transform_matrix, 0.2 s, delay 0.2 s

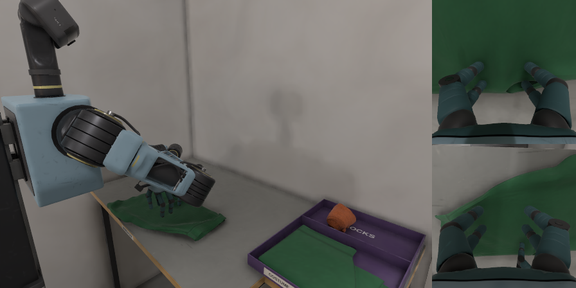R 350 35 75, -1 -1 -100, 1 100 -1, 65, tips 19 -40 131, 19 40 131, -19 40 131, -19 -40 131. L 493 129 27, 0 0 -100, 1 100 0, 65, tips 19 40 131, 19 -40 131, -19 -40 131, -19 40 131. Base. Camera -84 -747 574, 66 70 -27, 72 -69 -3
right matrix: -1.000 0.007 -0.008 0.350 0.007 1.000 -0.006 0.035 0.008 -0.006 -1.000 0.075; gripper: 0.065; thumb: 0.019 -0.040 0.131; index: 0.019 0.040 0.131; middle: -0.019 0.040 0.131; ring: -0.019 -0.040 0.131
left matrix: -1.000 0.011 -0.004 0.493 0.011 1.000 0.003 0.129 0.004 0.003 -1.000 0.027; gripper: 0.065; thumb: 0.019 0.040 0.131; index: 0.019 -0.040 0.131; middle: -0.019 -0.040 0.131; ring: -0.019 0.040 0.131
base: 0.000 0.000 0.000

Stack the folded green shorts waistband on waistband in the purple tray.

right matrix: -1.000 0.007 -0.004 0.326 0.007 1.000 -0.003 0.119 0.004 -0.003 -1.000 0.060; thumb: 0.019 -0.041 0.131; index: 0.019 0.041 0.131; middle: -0.019 0.041 0.131; ring: -0.019 -0.041 0.131
left matrix: -1.000 0.011 -0.004 0.493 0.011 1.000 0.003 0.130 0.004 0.002 -1.000 0.027; thumb: 0.019 0.041 0.131; index: 0.019 -0.041 0.131; middle: -0.019 -0.041 0.131; ring: -0.019 0.041 0.131
